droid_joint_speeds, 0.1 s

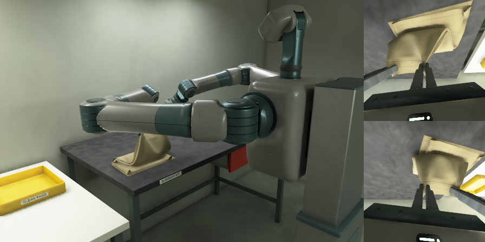R joints 97 24 -101 101 -120 62 -98, 738 -14 1009, 57 23 -79, -15 97 17, 9. L joints 89 35 -89 105 58 -68 73, 740 105 1009, 58 -19 -79, 10 98 -17, 8. Torso joints 704. Base. Camera -376 864 1432, 71 -65 -27, -68 -73 -2

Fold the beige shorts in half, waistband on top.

[0.05, -0.02, 0.02, -0.04, 0.04, 0.02, -0.04, 0.96, 0.03, 0.00, 0.03, -0.03, 0.02, 0.01, -0.04, 0.95, 0.001, 0.000, 0.000, 0.00]
